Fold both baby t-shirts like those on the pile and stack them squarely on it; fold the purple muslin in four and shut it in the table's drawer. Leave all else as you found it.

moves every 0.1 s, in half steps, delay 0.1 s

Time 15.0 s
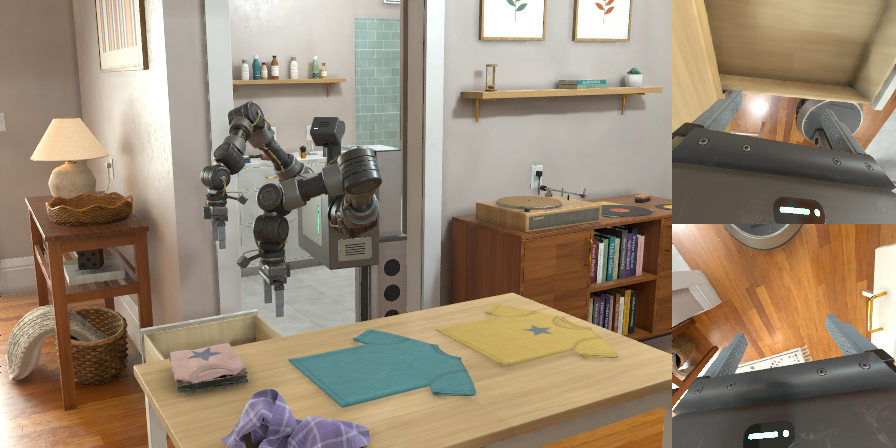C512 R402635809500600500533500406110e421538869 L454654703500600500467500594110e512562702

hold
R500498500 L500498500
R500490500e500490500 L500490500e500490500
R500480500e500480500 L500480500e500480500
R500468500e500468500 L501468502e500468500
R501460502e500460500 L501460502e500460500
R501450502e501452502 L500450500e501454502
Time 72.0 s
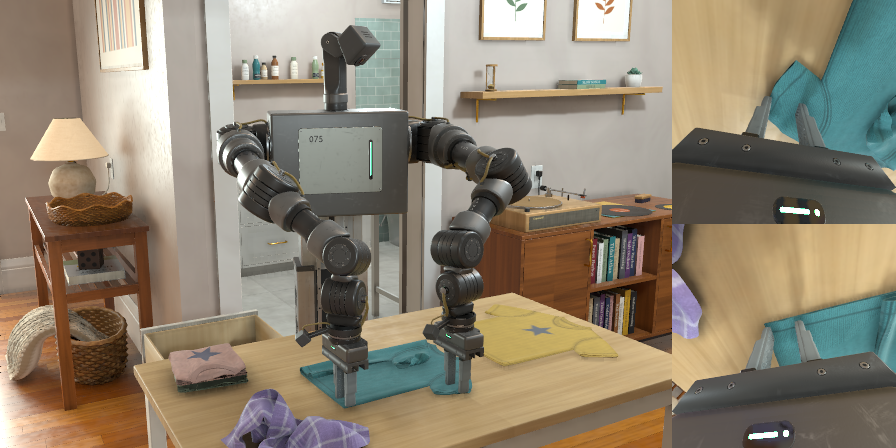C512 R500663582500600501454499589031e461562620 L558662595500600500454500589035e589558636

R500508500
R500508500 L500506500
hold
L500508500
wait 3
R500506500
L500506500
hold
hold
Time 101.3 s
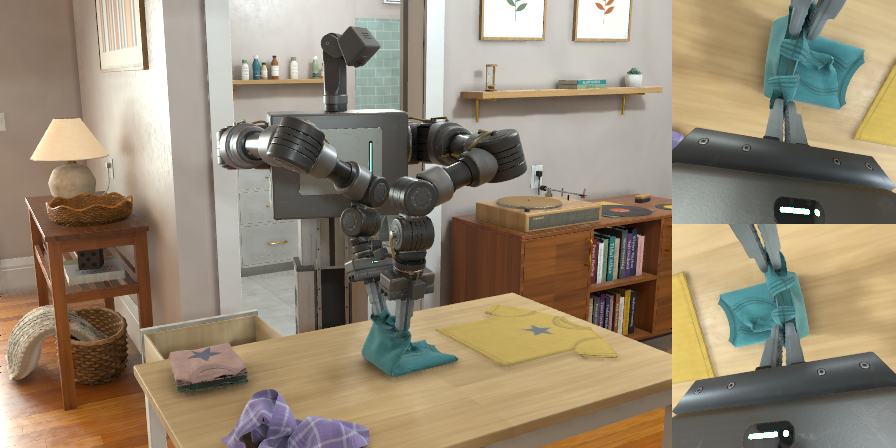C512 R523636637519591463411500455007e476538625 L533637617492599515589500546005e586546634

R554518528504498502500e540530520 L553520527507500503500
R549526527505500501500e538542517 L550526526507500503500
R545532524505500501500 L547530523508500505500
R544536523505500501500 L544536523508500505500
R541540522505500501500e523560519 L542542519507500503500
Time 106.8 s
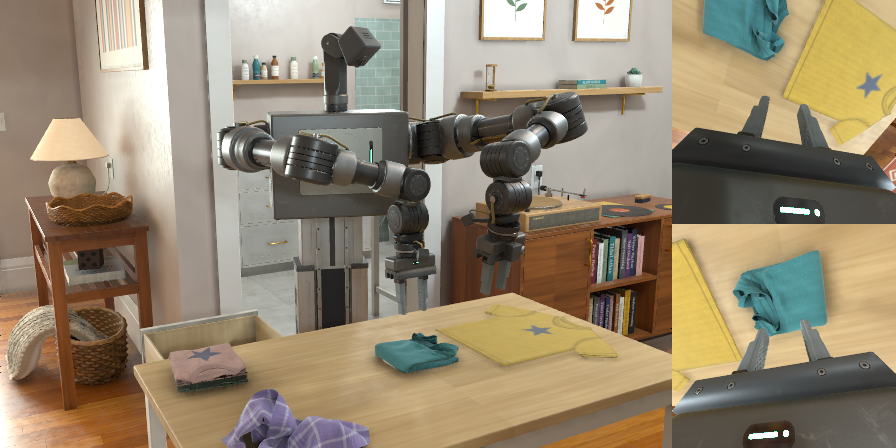C512 R538634639504600493411500454045e482543627 L585617625492599514576497564041e627526660

R449456446510500506500e447442478 L551454504492484491500
R454460450509500504500e454458481 L545462506493486492500e518466534
R464472463507500503500 L533472504497488495500e510468524
R476482475504500502500 L521480504498492497500e506474518
R488490488 L511490503
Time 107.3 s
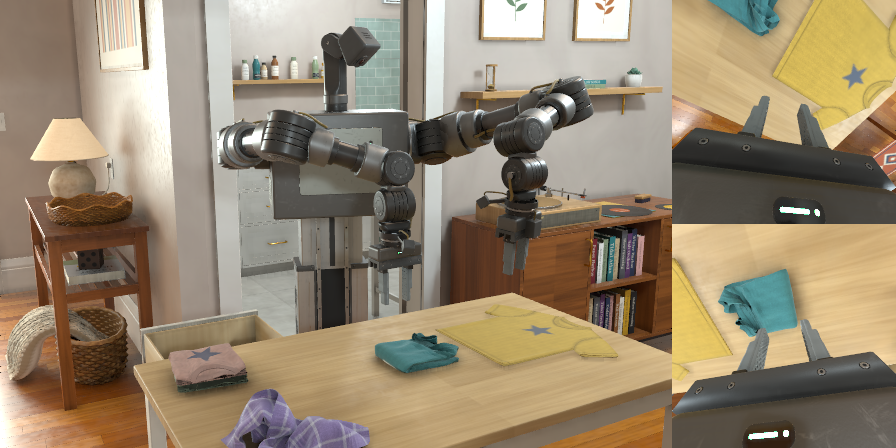C512 R528626629501600500411501454045e472534623 L594608626496600508569497572041e631519667

R497496495501500502500
hold
hold
hold
hold
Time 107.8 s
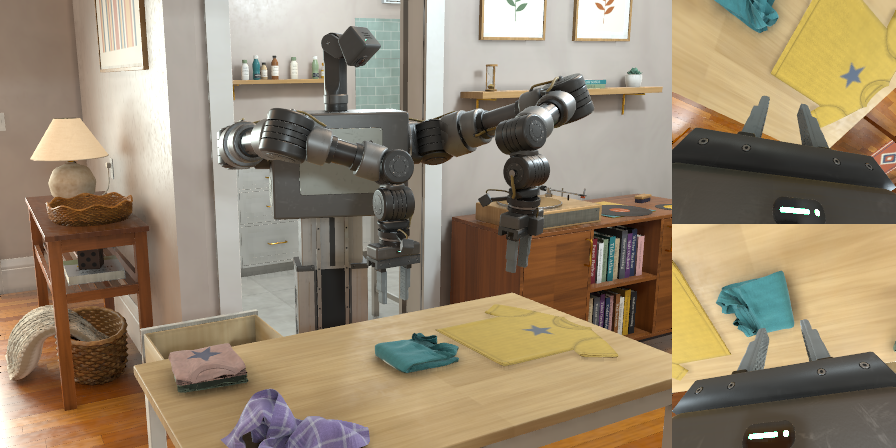C512 R528625628500600500411500454045e471533623 L595608627496600508568497573041e632518668

hold
L500500500
hold
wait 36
R501506502
R502514503
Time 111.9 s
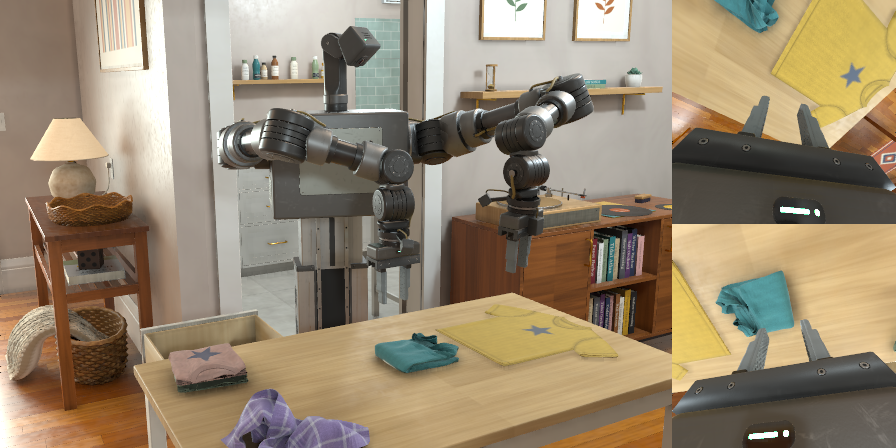C512 R528625628500600500411500454045e471533623 L595608627496600508568497573041e632518668

R506528506
R508542505
R509554507500502500500
R511560507
R510566508
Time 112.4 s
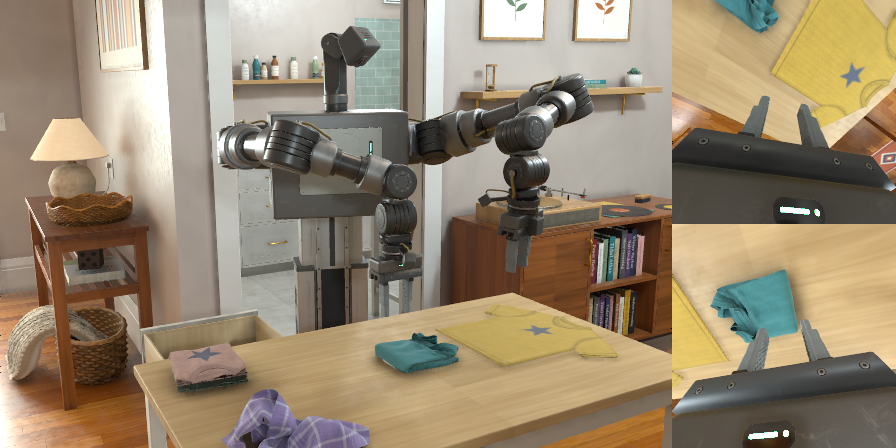C512 R530636629500600500411500454045e475541624 L595608627496600508568497573041e632518668

R508566505
R504566502
R504564502
R501560502
R501552502
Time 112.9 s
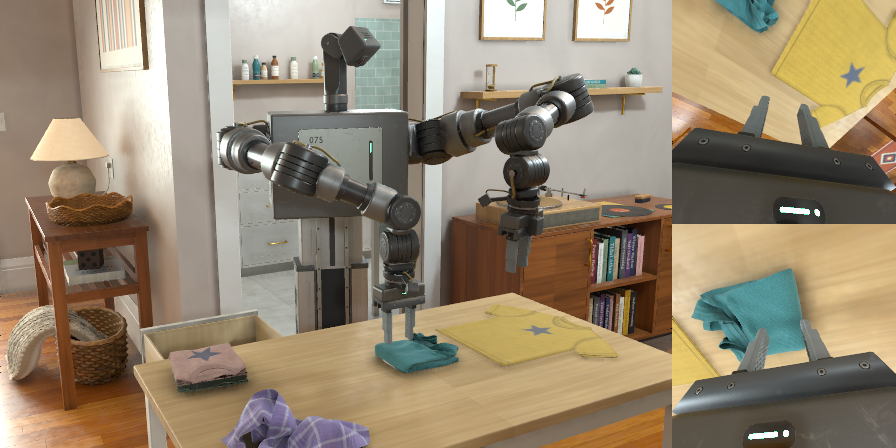C512 R531651630500600500411500454045e478551625 L595608627496600508568497573041e632518668

R501538502
R500524500
R500512500499500498497
hold
R500498500500500500490
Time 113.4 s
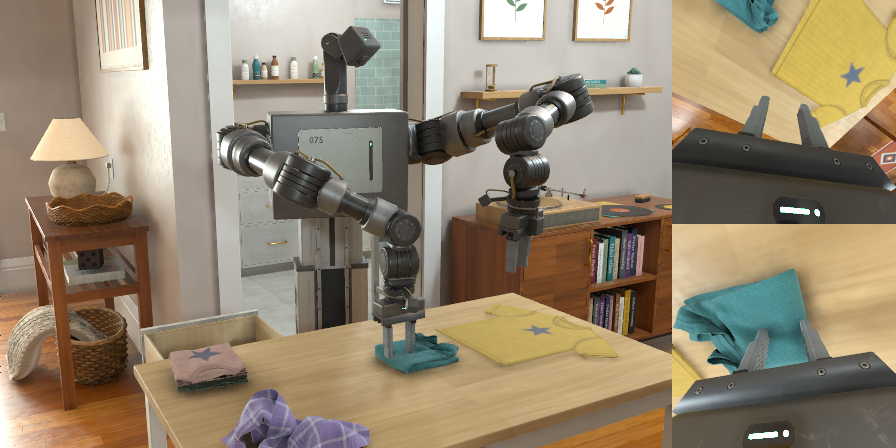C512 R531658630500600500411500454042e479557626 L595608627496600508568497573041e632518668

hold
R500500500500500500510
hold
hold
hold
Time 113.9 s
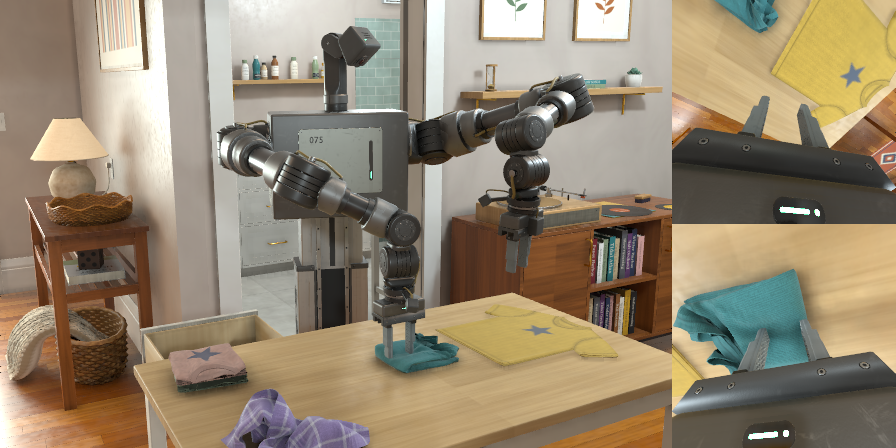C512 R531658630500600500411500454045e479557626 L595608627496600508568497573041e632518668

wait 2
R500502500
R500504500
R500506500
R498506501
R498506501
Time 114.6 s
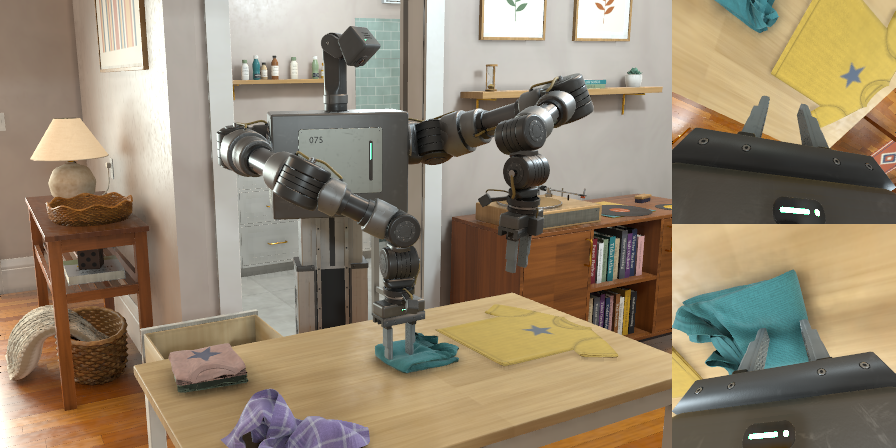C512 R531659630500600500411500454045e479558626 L595608627496600508568497573041e632518668

R498508501
R500508500
hold
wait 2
R500504500
hold
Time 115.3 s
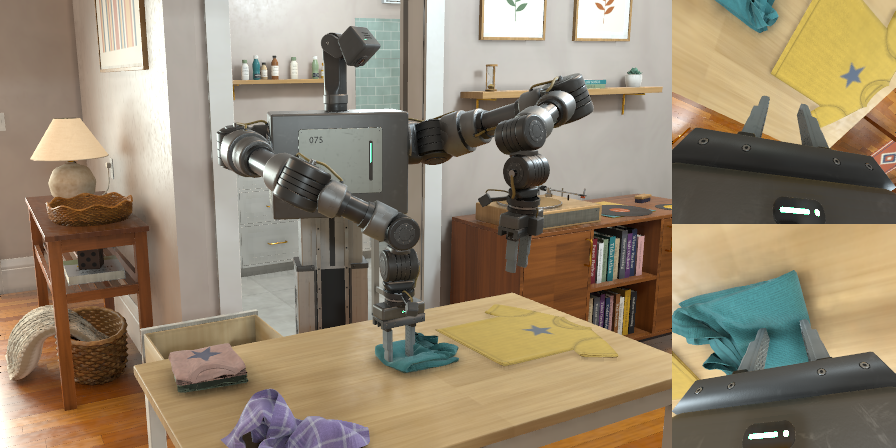C512 R531660630500600500411500454044e479559626 L595608627496600508568497573041e632518668

R498504501
R498504501
hold
R500504500
R500506500
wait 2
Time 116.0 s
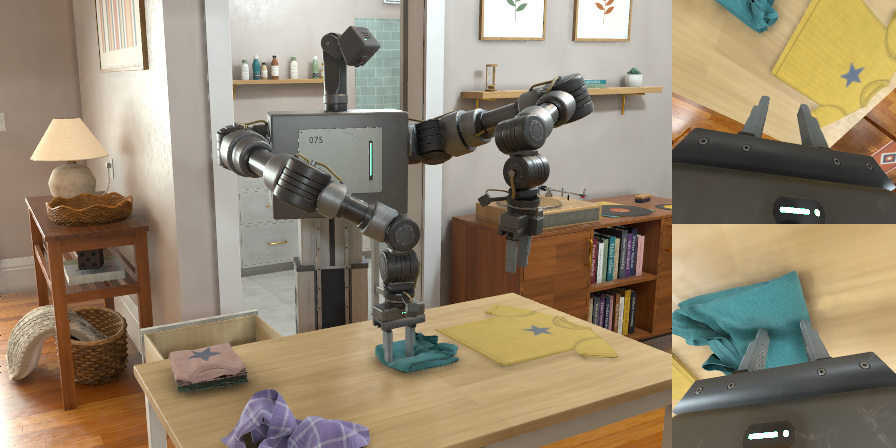C512 R531661630501600500411501454044e479559626 L595608627496600508568497573041e632518668

hold
R498504501500500500493
R501504502
R504504502500500500490
R504506502499500503493
R504506502499500503490
R504504502
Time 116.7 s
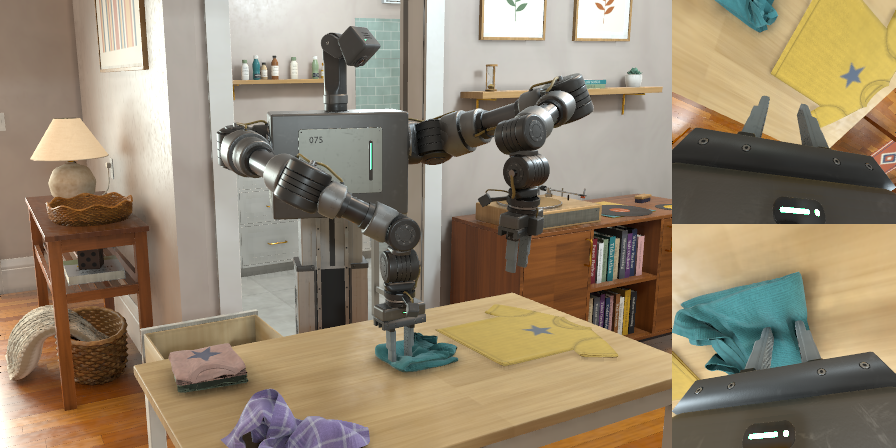C512 R532661630501600500411501454032e479559627 L595608627496600508568497573041e632518668

R501506502500500500496
R504506502
R504506502500500500493
R504504502
R504506502500500500494
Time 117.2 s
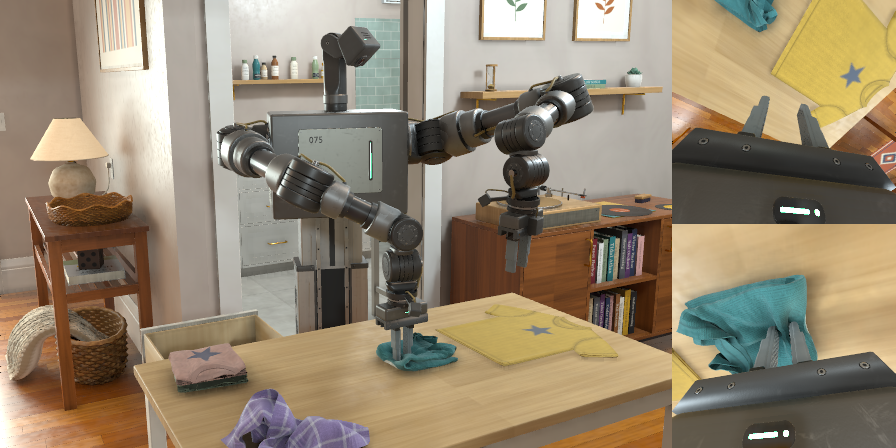C512 R533661631501600500411500455016e481560628 L595608627496600508568497573041e632518668

R505506504
R505506504500500500494
hold
hold
R501504502
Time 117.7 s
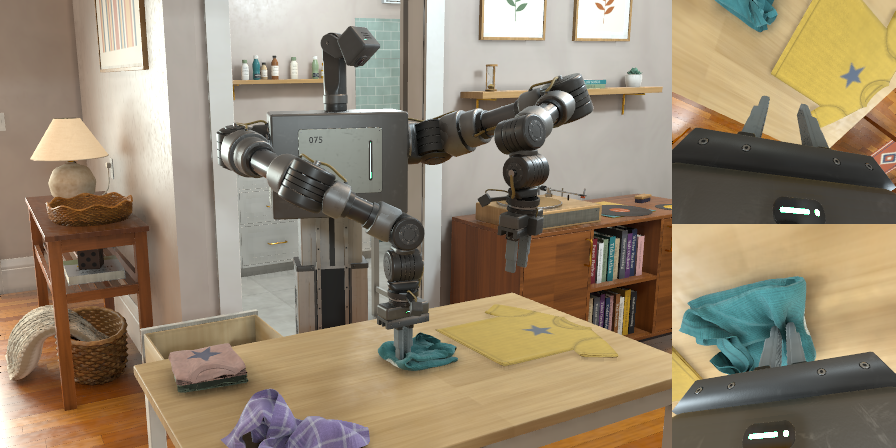C512 R534661631501600499411500455008e481560628 L595608627496600508568497573041e632518668

hold
R501506502
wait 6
R501504502
hold
R501506502
hold
hold
hold
hold
hold
R501504502
hold
R501506502
hold
hold
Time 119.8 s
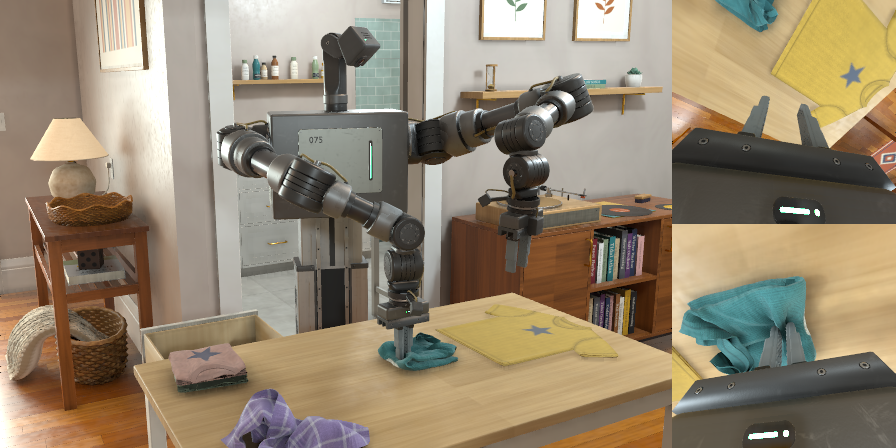C512 R534661631500600499411500455008e481560628 L595608627496600508568497573041e632518668

hold
hold
R501504502
hold
R501506502
hold
hold
hold
hold
hold
R501504502
hold
R501506502
hold
hold
hold
hold
hold
R501504502
hold
R501506502
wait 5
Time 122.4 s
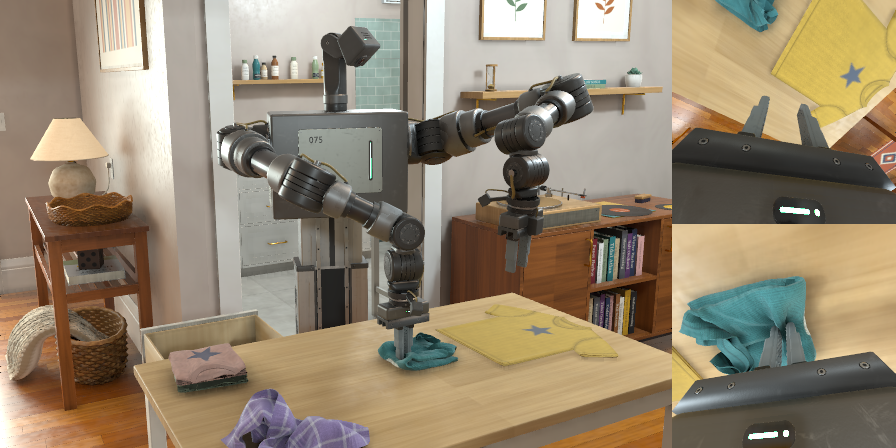C512 R534661631500600499411500455008e481560628 L595608627496600508568497573041e632518668

R501504502
hold
hold
R500506500
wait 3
R501500502
R501492502
R503476501501500502500
R504462502
R505448504
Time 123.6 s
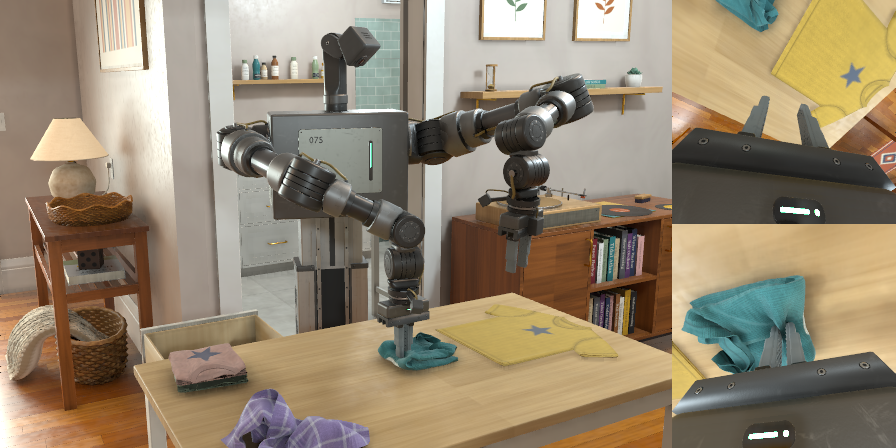C512 R534659631500600500411500454008e481558628 L595608627496600508568497573041e632518668

R505440504
R510438506
R515438505
R517440509
R517440509
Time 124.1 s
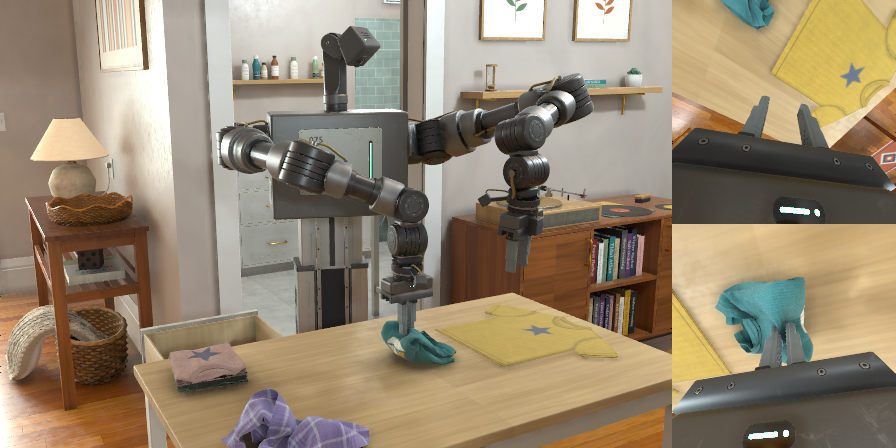C512 R536645633500600500411500454008e482549627 L595608627496600508568497573041e632518668

R511440507
R504440502
R496440500502498499500
R489442497e488442500
R484440493500496500500e485430502
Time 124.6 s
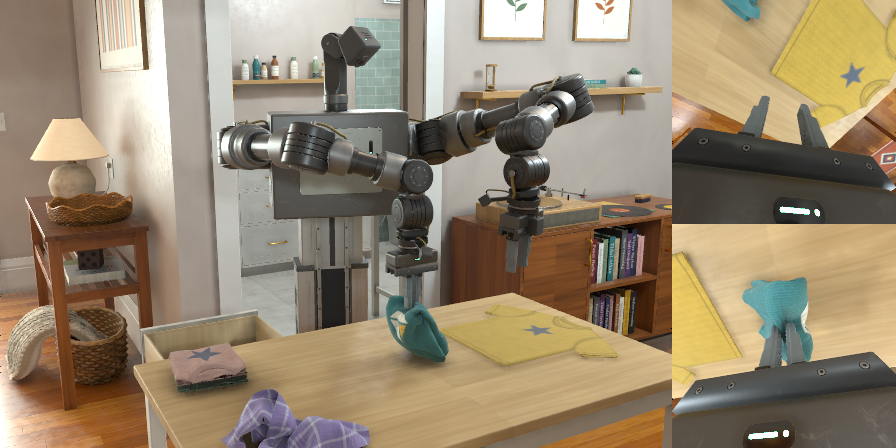C512 R538628634500600500411500454008e481536627 L595608627496600508568497573041e632518668

R479442492501496502500
R476446491
R476454491500498500500
R479468492500498500500
R485480495
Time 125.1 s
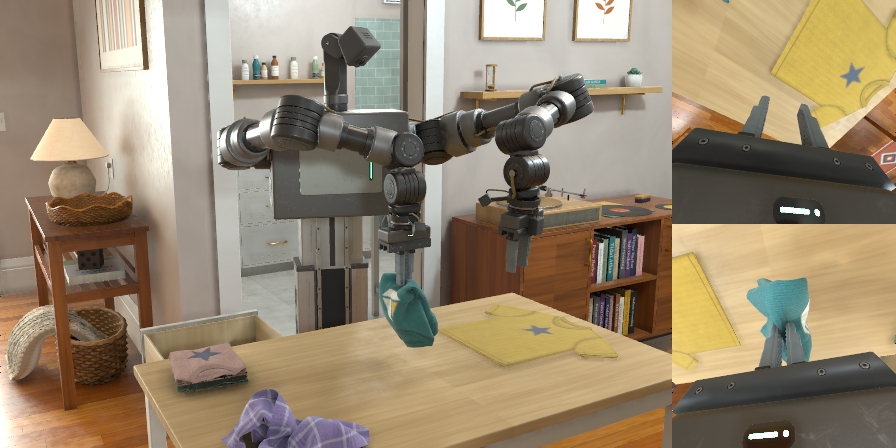C512 R533616632500600500412500452008e476526627 L595608627496600508568497573041e632518668

hold
hold
hold
R500500500
hold
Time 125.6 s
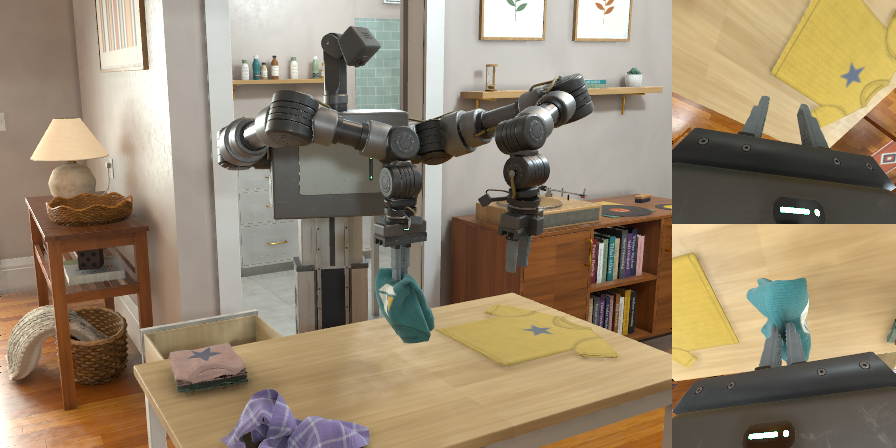C512 R532614631500600500413500452008e474524626 L595608627496600508568497573041e632518668

hold
hold
hold
hold
hold
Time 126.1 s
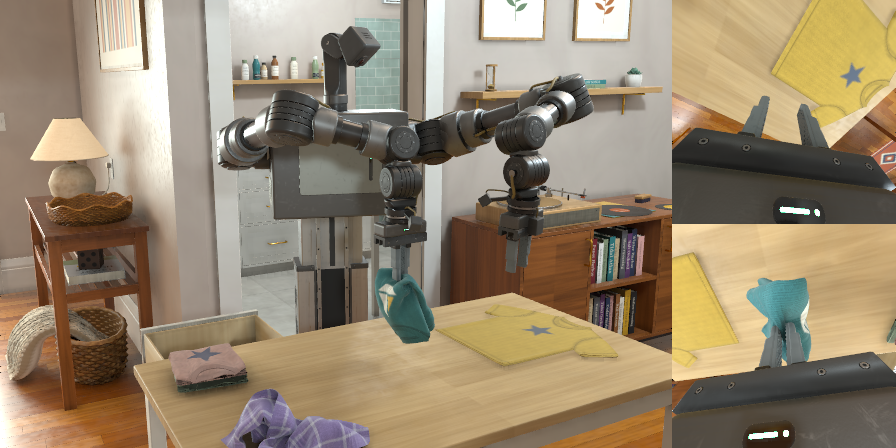C512 R532614631500600500413500452008e474524626 L595608627496600508568497573041e632518668

hold
hold
hold
R499498498500498500500
R497496495500494500500
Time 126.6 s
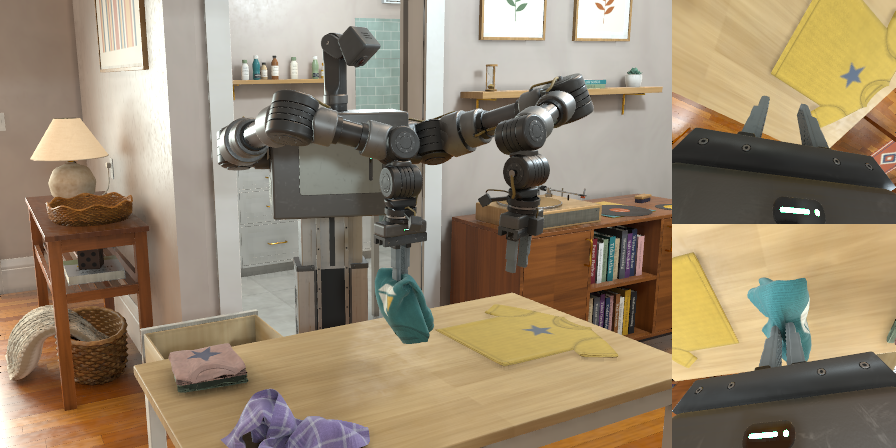C512 R532614631500600500413500452008e474524626 L595608627496600508568497573041e632518668

R496492489500490500500
R495490484500486500500
R495488480500480500500
R493488476500476500500
R492488475500476500500
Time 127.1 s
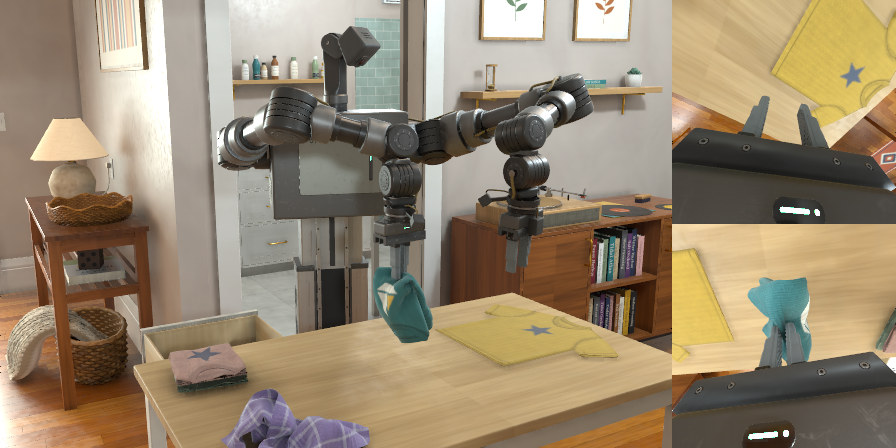C512 R531612628500600501418500443008e473522626 L595608627496600508568497573041e632518668

R490488476500476500500
R490488476499476498500
R490488476499476498500
R490490476500478500500
R492492475500476500500
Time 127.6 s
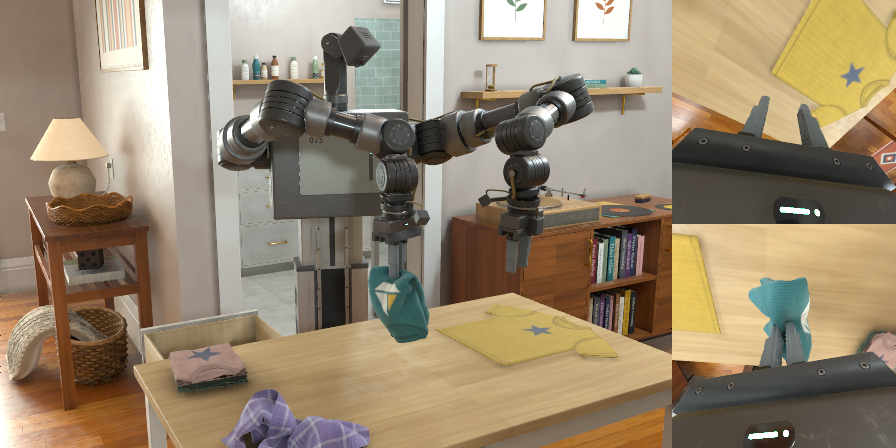C512 R529609622500600500431500428008e471519626 L595608627496600508568497573041e632518668

R492492475500476500500
R490492476500476500500
R488494477500476500500
R488494477500476500500
R488494477500476500500
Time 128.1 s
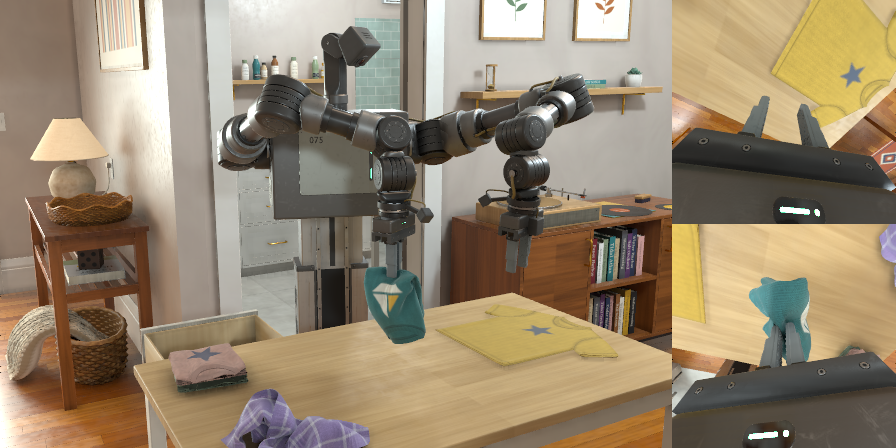C512 R526608616500600500447500415007e469517626 L595608627496600508568497573041e632518668

R489496474499476498500
R489498474499476498500
R487498475500476500500
R487498478500478500500
R487500475500476500500
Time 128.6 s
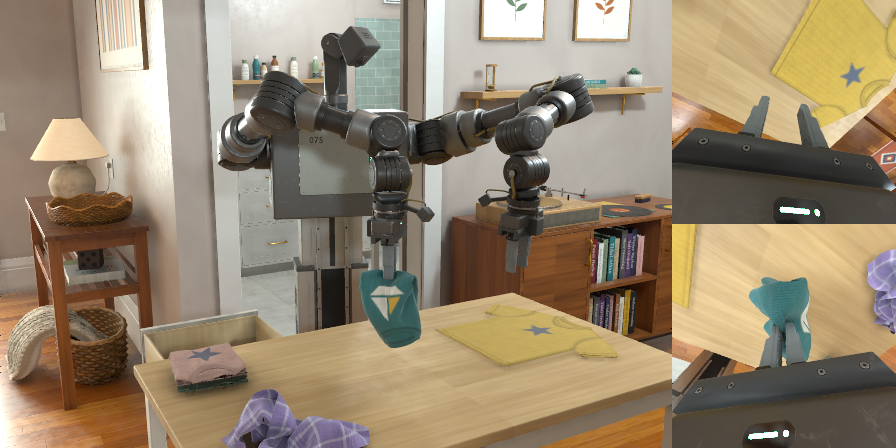C512 R524607610500600500466500406007e468515626 L595608627496600508568497573041e632518668

R486500473498476501500
R485502471500476500500
R483502471500476500500
R482502469500476500500
R482502469500476500500
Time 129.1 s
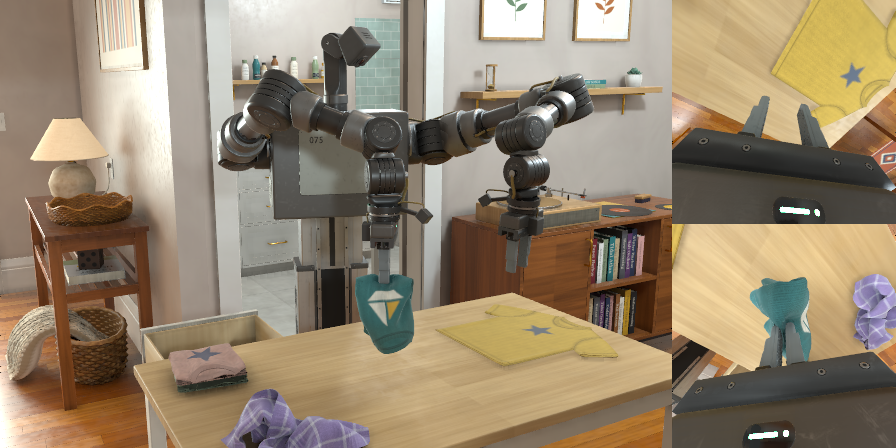C512 R520607603500600500485500401007e466514626 L595608627496600508568497573041e632518668

R482504469499476498500
R480506470500476500500
R480506470500478500500
R484506473500478500500
R484506473498476501500
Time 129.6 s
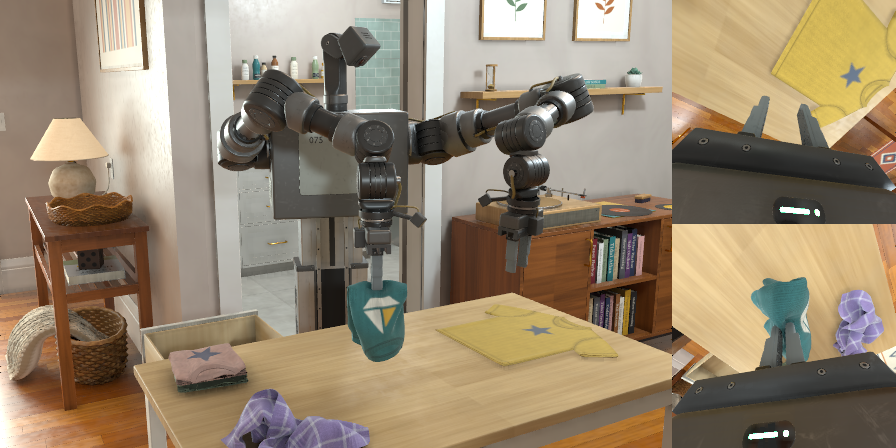C512 R516608596500600501506501400007e465515625 L595608627496600508568497573041e632518668

R484506477500476500500
R485506479500476500500e494510494
R487508482499476498500
R489510486497476499500
R490510492498478501500
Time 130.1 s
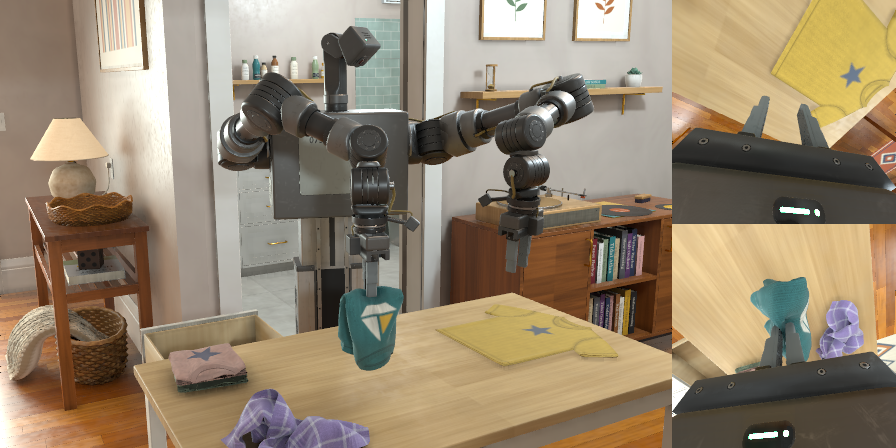C512 R512610590500600500526500403007e464516624 L595608627496600508568497573041e632518668

R495512499497482499500e491510493
R495516508495488499500e477514488
R491522520491496496500
R487526529488500496500
R485530537487500494500
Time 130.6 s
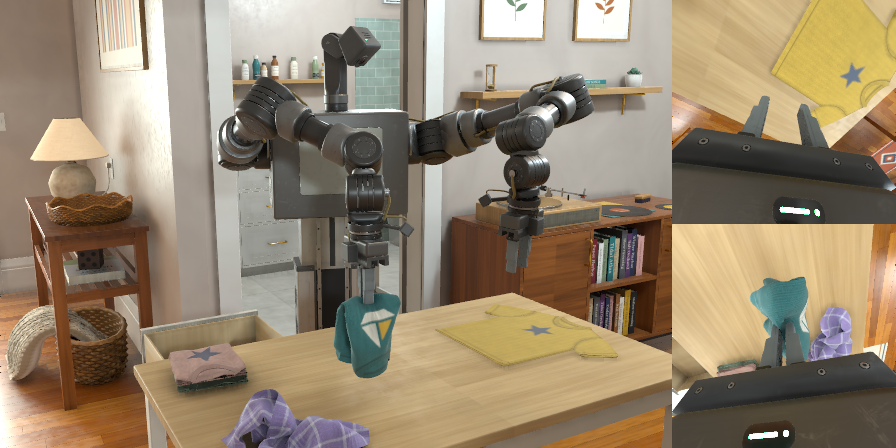C512 R510614590501600496538496408007e460518622 L596608627496600508568497573041e632518668

R486530539490500494500
R487528536490500494500
R487528533491500496500
R486528532491500496500
R488528530491500496500
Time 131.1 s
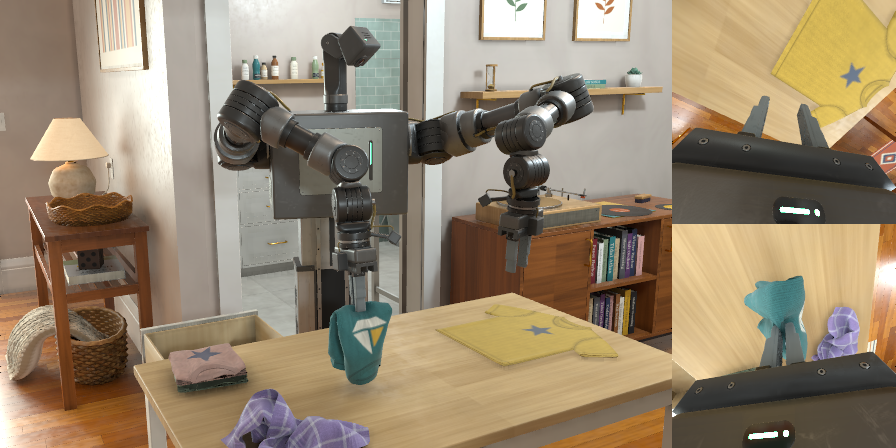C512 R507621599506599486537485408007e452520620 L595608627496600508568497573041e632518668

R488528530491500496500
R488530530491500496500
R488530530491500496500
R488530530491500496500
R488530530491498496500
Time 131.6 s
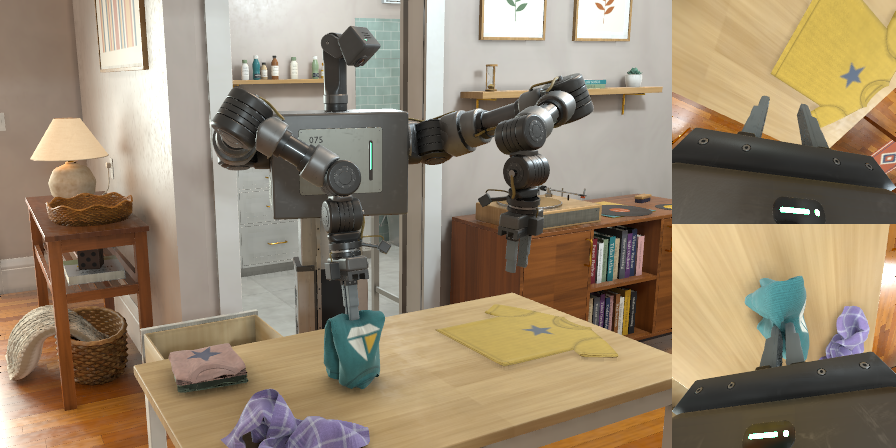C512 R504628606509597479536477410007e449524618 L595608627496600508568497573041e632518668

R487530529491498496500
R487530529491500496500
R487530529492500498500
R490530529492500498500
R489530528491500496500
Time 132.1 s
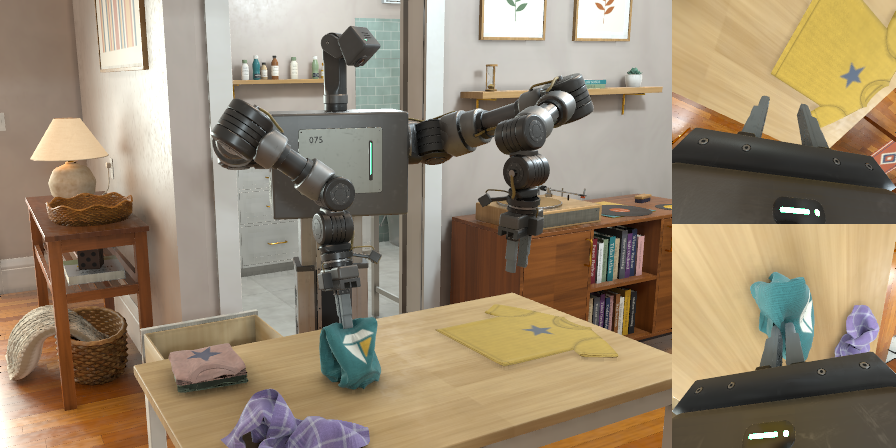C512 R501636613512595471536469412007e449529617 L595608627496600508568497573041e632518668

R488532530491500496500
R489532528491500496500e510538497
R490532527491500496500e509554495
R489530528488500496500e510554497
R489530528488500496500
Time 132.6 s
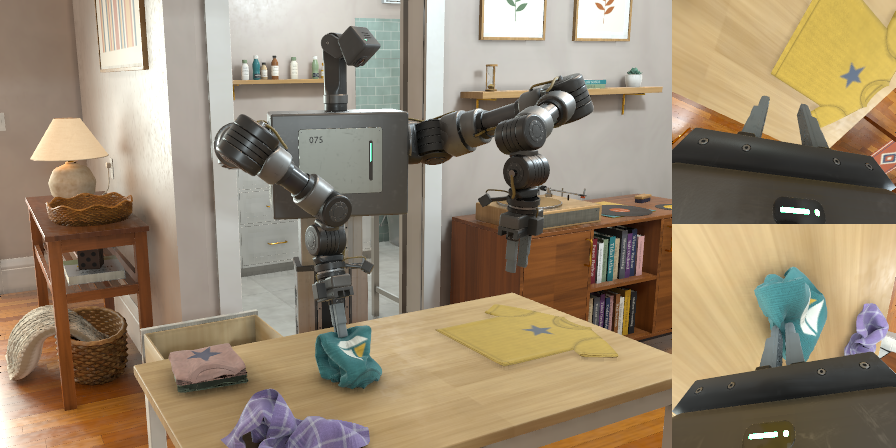C512 R498644620515592464535461415007e452538616 L595608627496600508568497573041e632518668

R489530528490500494500e516548500
R490532529489500497500e515566502
R489532528488500496500e524560509
R489528528485500495500e543552514
R488528526485500495500e553548519
